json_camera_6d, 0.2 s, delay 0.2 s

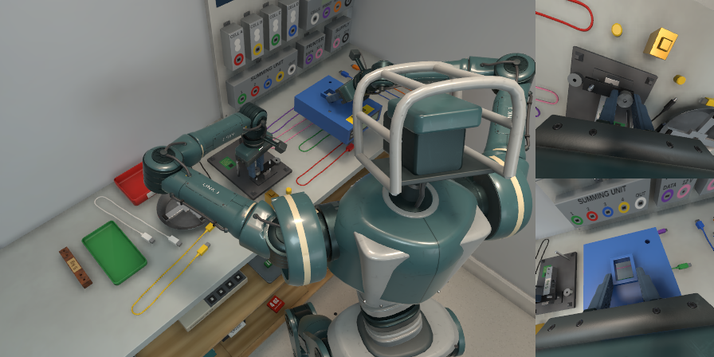R 210 -256 1301, -46 8 89, 73 -53 43, 41. L -35 -26 1262, 2 65 76, -65 58 -49, 25. Base. Camera 1003, -2 -65 -76
{"right": {"position": [0.210, -0.256, 1.301], "rotation": [-0.505, -0.843, -0.186, 0.732, -0.532, 0.425], "gripper": 0.041}, "left": {"position": [-0.035, -0.026, 1.262], "rotation": [0.760, 0.481, -0.437, -0.650, 0.584, -0.486], "gripper": 0.025}, "base": [0.000, 0.000, 0.000]}

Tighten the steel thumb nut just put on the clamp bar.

{"right": {"position": [0.210, -0.257, 1.301], "rotation": [-0.504, -0.843, -0.186, 0.732, -0.532, 0.425], "gripper": 0.031}, "left": {"position": [-0.034, -0.025, 1.261], "rotation": [0.051, 0.755, -0.653, -0.998, 0.058, -0.011], "gripper": 0.000}, "base": [0.000, 0.000, 0.000]}
